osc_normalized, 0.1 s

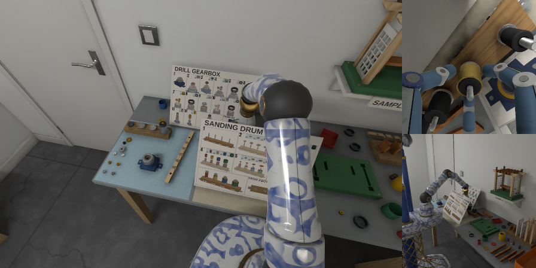R 596 98 76, 0 0 -100, 98 19 0, 44, tips 0 -30 146, 26 15 146, -26 15 146. Base. Camera 14 167 780, 61 13 -78, 20 -98 0

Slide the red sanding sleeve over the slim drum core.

[0.002, -0.005, 0.035, 0.000, 0.000, 0.000, 0.36, 0.000, 0.000, 0.000, 0.000, 0.000, 0.000, 0.000, 0.000, 0.000, 0.000, 0.000, 0.000]
